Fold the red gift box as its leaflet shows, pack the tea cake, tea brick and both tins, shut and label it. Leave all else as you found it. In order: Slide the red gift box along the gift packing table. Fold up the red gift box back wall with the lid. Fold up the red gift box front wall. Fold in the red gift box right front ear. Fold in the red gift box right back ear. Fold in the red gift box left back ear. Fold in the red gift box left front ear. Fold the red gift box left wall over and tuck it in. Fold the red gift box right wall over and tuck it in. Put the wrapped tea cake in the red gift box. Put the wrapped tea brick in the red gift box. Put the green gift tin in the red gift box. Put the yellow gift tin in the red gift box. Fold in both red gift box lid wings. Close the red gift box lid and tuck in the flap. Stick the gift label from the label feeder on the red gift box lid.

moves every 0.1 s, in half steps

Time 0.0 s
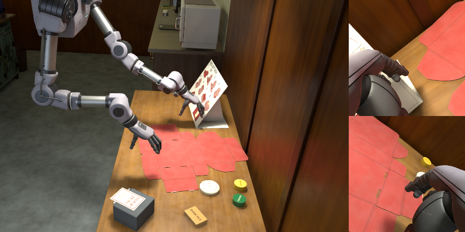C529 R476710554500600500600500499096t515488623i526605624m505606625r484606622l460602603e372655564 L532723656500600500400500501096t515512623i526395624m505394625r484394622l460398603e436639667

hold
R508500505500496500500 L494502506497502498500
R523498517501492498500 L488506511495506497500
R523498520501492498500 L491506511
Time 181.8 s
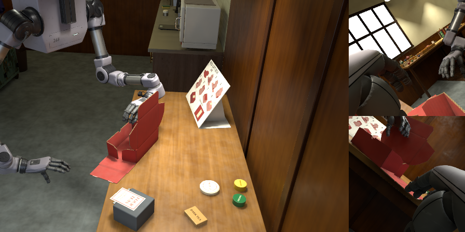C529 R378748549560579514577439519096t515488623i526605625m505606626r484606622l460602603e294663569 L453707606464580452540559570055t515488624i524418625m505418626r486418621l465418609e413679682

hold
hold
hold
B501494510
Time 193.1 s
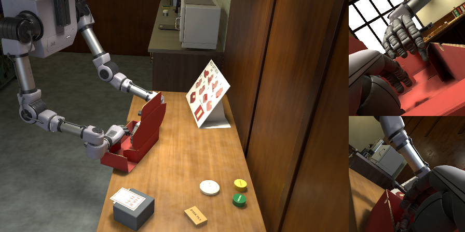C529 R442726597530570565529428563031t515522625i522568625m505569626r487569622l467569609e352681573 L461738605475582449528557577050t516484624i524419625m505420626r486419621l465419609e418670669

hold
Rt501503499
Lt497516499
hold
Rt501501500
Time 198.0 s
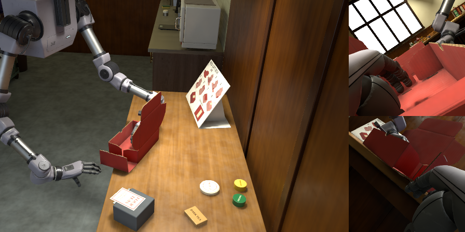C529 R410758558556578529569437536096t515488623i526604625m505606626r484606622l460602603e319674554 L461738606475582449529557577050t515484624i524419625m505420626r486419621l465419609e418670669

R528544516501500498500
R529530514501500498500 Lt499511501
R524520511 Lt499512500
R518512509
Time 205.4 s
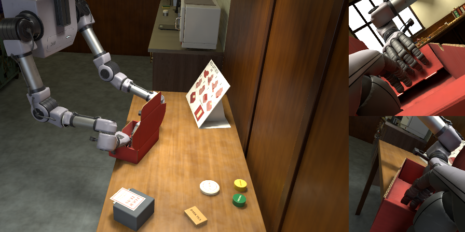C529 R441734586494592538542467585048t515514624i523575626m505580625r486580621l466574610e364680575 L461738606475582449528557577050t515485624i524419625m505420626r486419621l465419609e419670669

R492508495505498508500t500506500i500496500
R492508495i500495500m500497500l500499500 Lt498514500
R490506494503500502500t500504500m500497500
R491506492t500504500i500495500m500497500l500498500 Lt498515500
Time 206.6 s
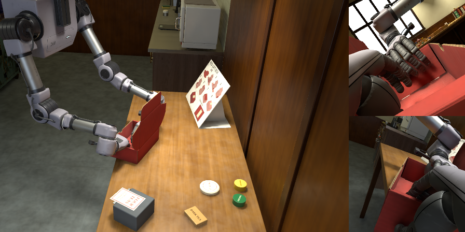C529 R439736583490590542542466584023t515530623i522566625m505569624r486579621l467570609e365679571 L461738606475582448528557577051t515486624i524419625m505420626r486419621l465419609e419670669

Rt501511497i499489497m500496499r500498500l500499500
Rt502511497i499489497m500496499r500498500l500499500 Lt498514500
Rt502513497i499488497m500496499r500498500
R497500498501500498500t502514496r500498500l500499500 Lt498513500
R495500497502500494500t502516495i499487496m500496499r500498500l500499500
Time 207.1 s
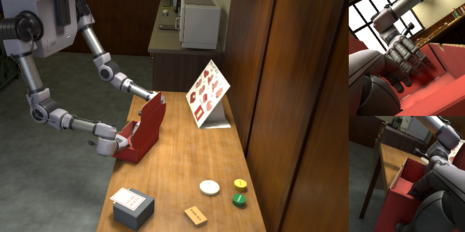C529 R439736583491590542542465584019t515531623i522564625m505566624r487575621l467569609e365679571 L461738606474582448528557577051t515486624i524419625m505420626r486419621l465419609e419670669

R494500494503502492500t502517495i499486496m500494499r500498500
R493500493503502492500t502518494i499484495r500498500l500498500
R493500493500502493500t502519494m500493498r500497500
R493500493500502493500t502520493i499482494m500492497
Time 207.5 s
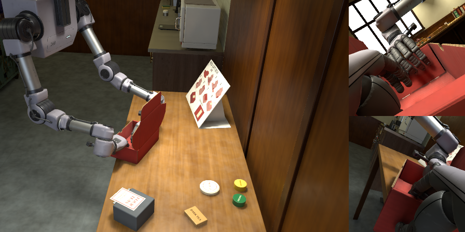C529 R438736582497590543541462583018t515532623i522565626m505566625r487572621l467569610e362680570 L461738606475582449528557577051t515485624i524419625m505420626r486419621l465419609e419670669

R493500493502504494500 Lt498513499
R493500493502504494500t503521492i499480493m500491496r500497500
hold
R494498494501500498500t503523491m500490496r500497500l500497499 Lt498511500
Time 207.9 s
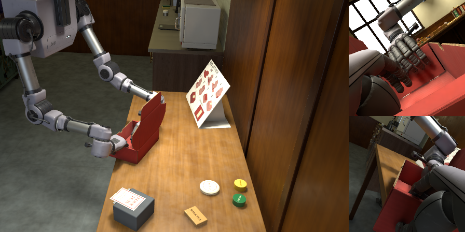C529 R438736582500590544541460582017t515533623i522564626m505566625r487569621l467569610e360680569 L461738606475582449529557577052t515486623i524419625m505420626r486419621l465419609e419670669

Ri498479492r500497500l500497499
Rt503525490r500497499l499497500 Lt499510500
Rr500497499l499498500 Lt499509500
Rt504527488i498478491m500489495r500497499l499498500
Rt504528488i498477491l499497500 Lt499508500
R496498495502502497500l499497500
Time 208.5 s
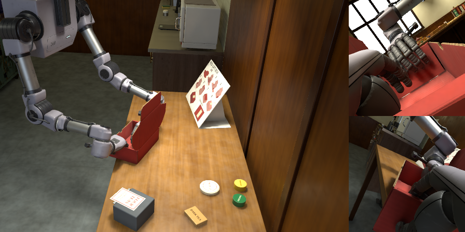C529 R438736582500590544541459582017t515533623i522564626m505565625r487567621l467569609e360680569 L461738606475582449529556577051t515486623i524419625m505420626r486419621l465419609e418670668

R495498497505502492500t504529487i498476490m500488495l499497500 Lt499507500
R495496497506502490500t505530486l499497499
R496496495508504491500t505531485m500488494r500497500l499497499 Lt499506500
R496496495508504491500t505532485i498475489m500487494l499497499
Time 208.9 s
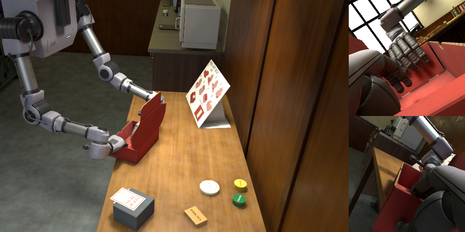C529 R438736582505588548540454580017t515533623i522564626m505565625r487567621l467569609e358680568 L461738606475583449529556577051t516485623i524419625m505420626r486419621l465419609e418670668

R496496495508502491500i498474489r500496499l499497500
R496496495507502493500t505533484m500486493r500495499l499497500 Lt498505501
R497496493506504494500i498473488l499497500
R496496495l499496500
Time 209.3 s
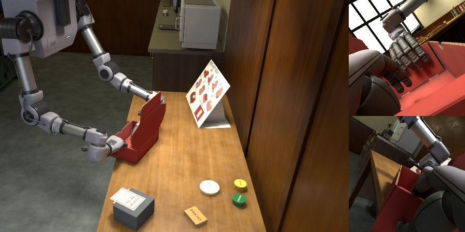C529 R438736582509586551539450578016t515533623i522564626m505565625r487567622l467570609e357680566 L461738606475583449529556578049t516484623i524419625m505420626r486419621l465419609e418670668

Rr500494498l499496500
R498496496502502497500l499496500
Rl499496499
Rl499496499 Lt498507501
Rl499496499
Rl499496500
Rl499497500 Lt498508501
Rl499497500
Rm500485492l499496500 Lt498509501
Rl499496500
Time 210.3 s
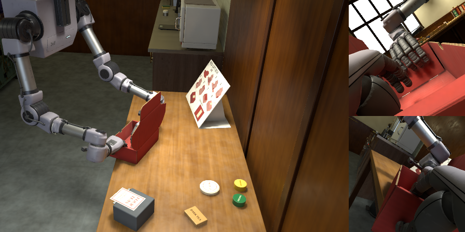C529 R438736582510586550538450578016t515533623i522564626m505565625r487567622l467570609e357680566 L461738606475582449529557577049t515484624i524419625m505420626r486419621l465419609e419670668

Rt504532485l499496500
Rl499496500 Lt498510501
Ri498474488l498496500
Rl499496499
Rt503525489i499480492m500489494r500496499l499497500 Lt498511500
R503496502493500503500t501509497i500493498m500496498r500499500l500499500 Lt498512500
R505500508483500508500t500499500i500501500m500501500r500501500l500501500
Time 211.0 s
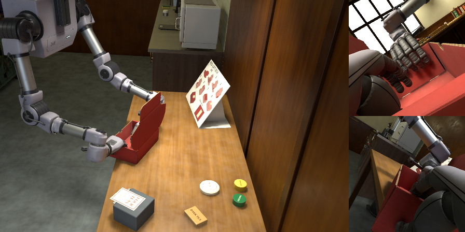C529 R438736582508587548539453579017t515532623i522564626m505565625r487567622l467569610e357680567 L461738606475582449529557577049t515484624i524419625m505420626r486419621l465419609e419670669

R505504510476502511500 Lt498513500
R507510512474502514500i500501500m500502500r500502500l500502500
R506514513471502515500t499500500i500501500r500502500l500502500
R504514512471500515500i500502500m500502500 Lt498513500
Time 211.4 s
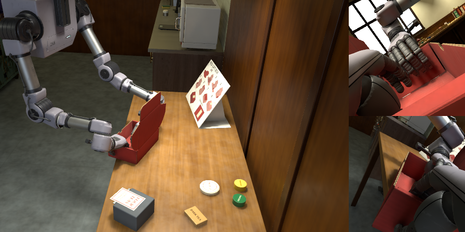C529 R439737582500595531543472586023t515529623i522565626m505567625r487568622l467571609e359681576 L461738605475582449528557577050t515484624i524419625m505420626r486419621l465419609e419670669

R504514512473500513500m500501500 Lt497514500
R504512509474500512500m500499500r500499500l500499500
R502510508479500510500r500498500l500498500
R500506507486500507500t501504499l501497500 Lt497515499
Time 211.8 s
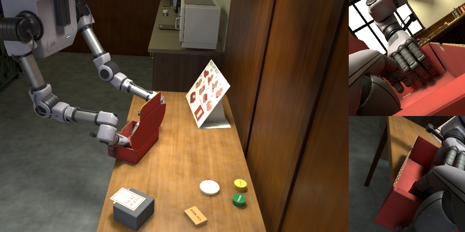C529 R439740583491599513544492589026t515527624i522567626m505567625r487568622l467571609e364680585 L461738605475582449528557577050t515484624i524419625m505420626r486419621l465419609e419670669

R498504506492500505500t501505498
Rt501506498r500499500 Lt497515499
Rt500501500i500497499l500499500
Rt501506500i500494499l501496500
Rt502515497i499490497m500496499r500498499l501493500 Lt497514500
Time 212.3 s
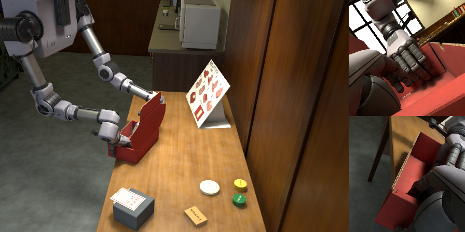C529 R439740584489599509544496590026t515526624i522566625m505567625r487568622l467568609e365680587 L461738605475582449528557577051t516485624i524419625m505420626r486419621l465419609e419670669

R497504501t503530490i499485495m500493498r500496499 Lt497513500
R496504500t505541481i498479492m500489496r500495499l500497499
R495502497502500501500t505541480i498479492l500496499
R495500497504500500500t506541480i498478491m500489496r500495499l500496499 Lt497512500
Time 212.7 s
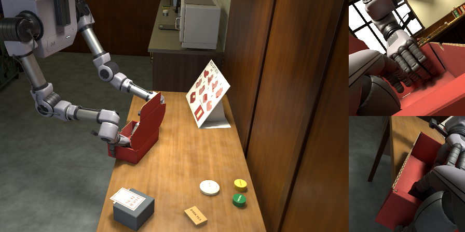C529 R439740583489599510544496590020t514529623i522563625m505565625r487566621l468565609e364680587 L461738605475582449528557577051t516485624i524419625m505420626r486419621l465419609e419670669

R495500497506502502500m500489496r500494498l500498500
R497498498506502502500t506537482r500495499l500498500
R498496499506500499500r500496499l499497500
R502494501506500499500t506534482i498480492m500491497l500498500
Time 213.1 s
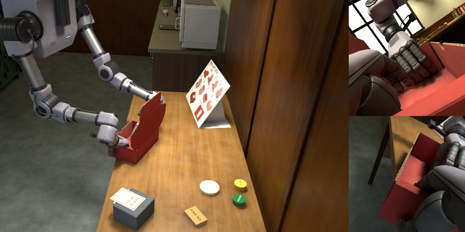C529 R438740581489598513544493589004t515538621i521556623m505558622r488561620l469562609e364680584 L461738606474582449528557577050t516485624i524419625m505420626r486419621l465419609e419670669

R502492504507500500500t505532483r500498500l500498500
R502492504507500500500i498481492m500492498 L488512500
Rt506534482i498480491m500491497r500498500l500498500 Lt496512500
Rr500497500
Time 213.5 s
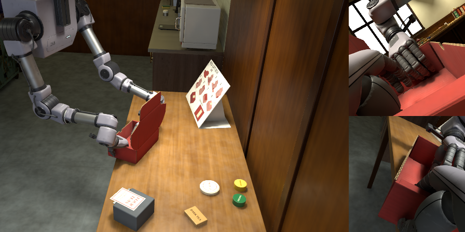C529 R438740582488598517545490589003t515538622i521556624m505557624r488559621l469560609e364680582 L461738606474582449528557577050t516485624i524419625m505420626r486419621l465419609e419670669

Rl500498500
hold
Rr500496499l500497499
R503496502503500507500
R502498501505500515500
R502498501505500518500t506535481l499499500
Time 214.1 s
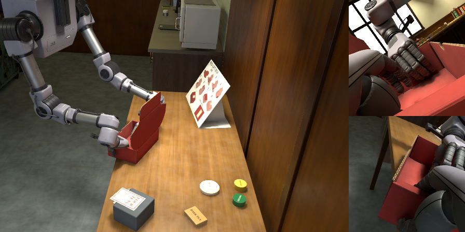C529 R438740582484597518545491589003t515538622i521556624m505557624r488558621l469559609e366680581 L461738606474582449528557577050t516485624i524419625m505420626r486419621l465419609e419670669

R502500501504498519500
R502500501505498518500
R502498501505500518500
Rm500493497r500496498l499499500 Lt495512500
